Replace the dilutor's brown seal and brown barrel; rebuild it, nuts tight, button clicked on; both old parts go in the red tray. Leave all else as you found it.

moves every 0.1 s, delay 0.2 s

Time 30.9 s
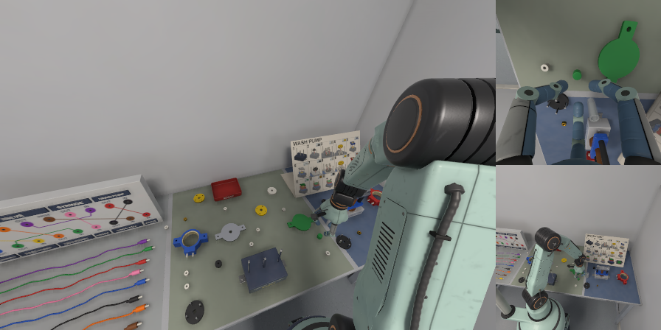C540 R580650336499600500536501593038t500473647i523514647m476514647e558519286

R514479512499550500500
R515481514499550500500
R517482515500551499500
R518484515500550499500
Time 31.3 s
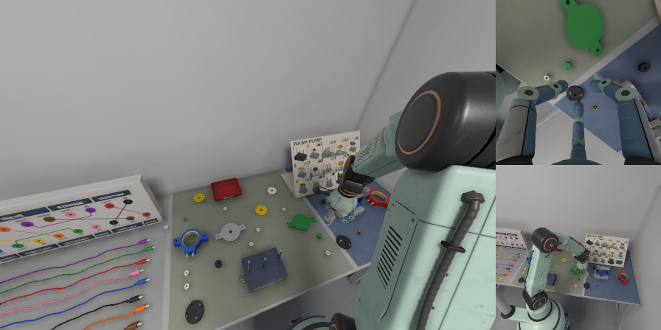C540 R585641340499600500586501552038t500473647i523514647m476514647e559518284

R518484515500550499500
R519485516500551499500
R520487517500551500500
R520489517500550500500
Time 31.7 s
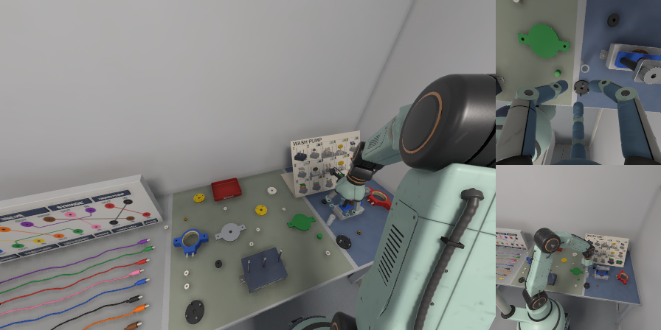C540 R593633348500600500595500469038t500473647i523514647m476514647e562520286

R520490518500550499500
R521492518500550499500
R521494518500550499500
R521497518500549499500
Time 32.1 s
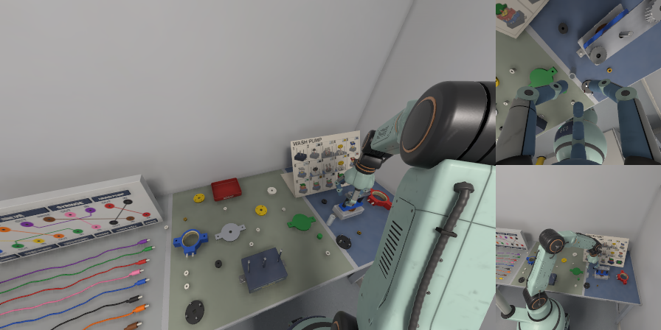C540 R602628355499600500548500412038t500473647i523514647m476514647e566523290

R519500516500545500500
R513505511500534500500
R507509506500520499500
R502507502500510499500
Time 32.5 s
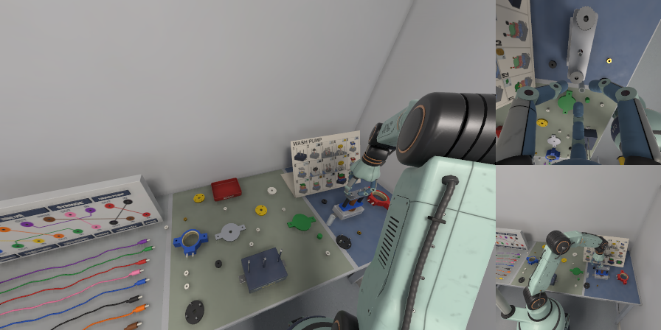C540 R611627362499600500481500402038t500473647i523514647m476514647e571528296

hold
R500500500
hold
R500501500t500505500i495497500m505497500
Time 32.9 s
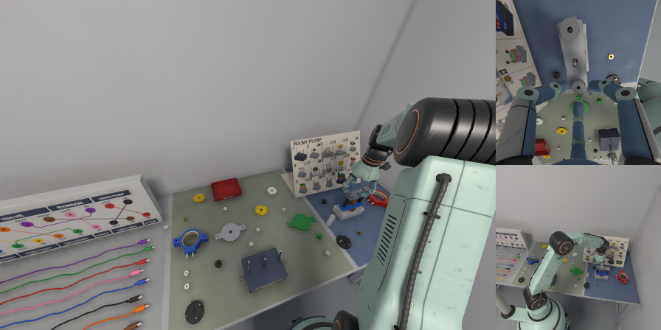C540 R612629364500600500468500405038t500473647i523514647m476514647e572528297

R500505500
R500510500t500505500
R501511500t500505500i495497500m505497500
R501510500t500505500i495497500m505497500
Rt500505500i495497500m505497500
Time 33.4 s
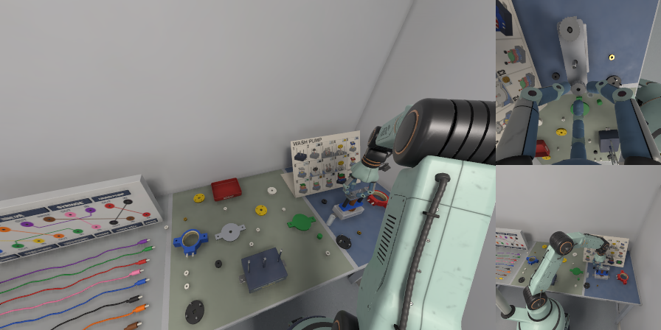C540 R612632363500600500468500405029t500478647i519511647m480511647e572529298

Rt500503500i495497500m501500500
Rt500504498i495497497m506497497
R500501500t500509495i488493493m513493493
Rt500514493i483490489m519490489
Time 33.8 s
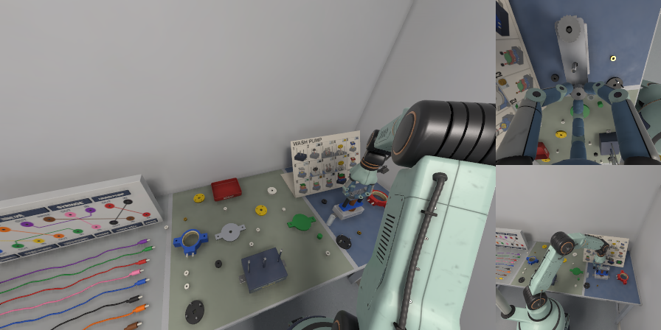C540 R612634364500600500468500405022t500482647i515509648m482510647e573530299

Rt500511495i486492492m515492492
hold
Rm514493493
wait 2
R500500500500496500500
R500500500500491500500
R500500500500485500500
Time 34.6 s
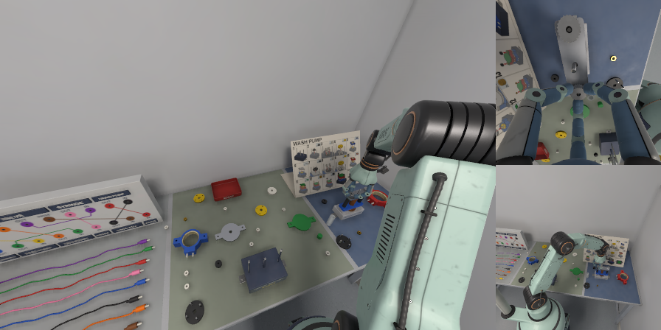C540 R612634364500600500468500405020t500483646i515509647m484509646e573530299

R500500500500478500500
R500500500501465500500i487490492m516495492
R500500500501453501500t500511495i486490492m518494492
R500500500500448501500t500510496i488490493m516496493
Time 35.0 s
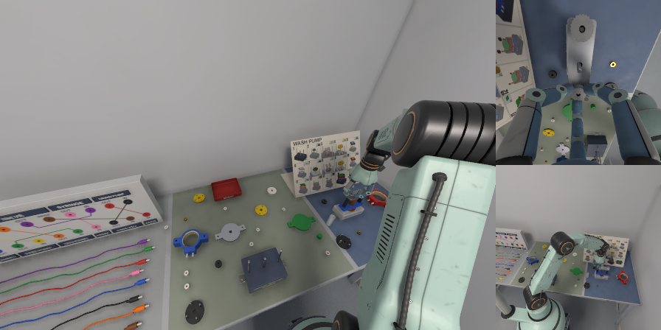C540 R612634364500600500496500400020t500483646i514510646m483507646e572530298

R500500500500447500500
R500500499500446500500
R500500499500446500500
R501500500500447500500
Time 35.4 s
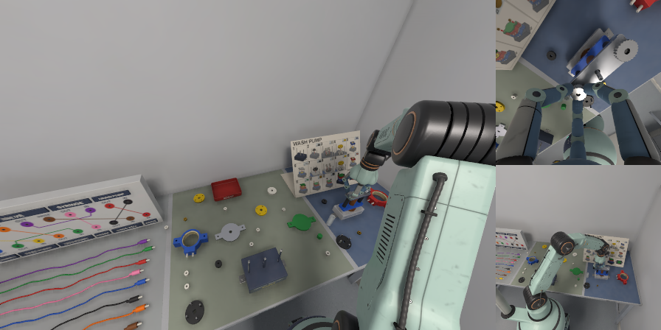C540 R612634364500600500567500426020t500482646i515509647m483508646e573530298

R501500500500447500500t500512494i485491491m516494492
R501500500500447501500t500514493i483490490m518493491
R501500500500447501500t500515492i481489488m520492489
R501500500500446500500
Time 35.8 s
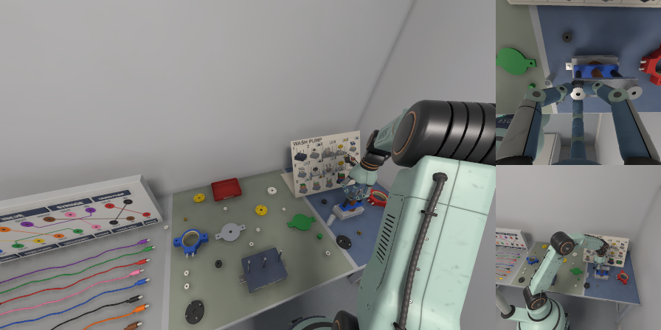C540 R612634363500600500600500497020t500482646i515508647m484508646e573530299

R501500500501447500500
R501500500501447500500m519492490
R501500500500446500500
R501500500500447500500
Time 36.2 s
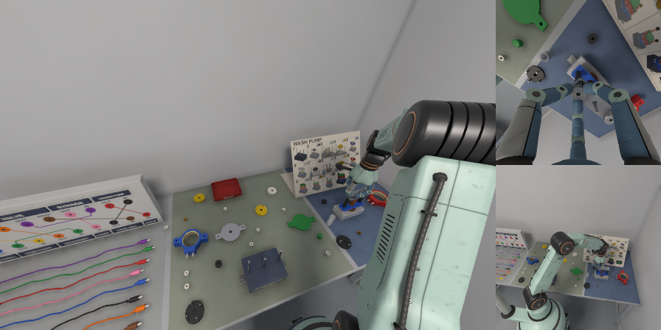C540 R612634363500600501572500569019t500483646i515508646m484508646e573530298

R501500500500447500500
R501500500500446500500
R501500501500447500500
R501500501500446500500
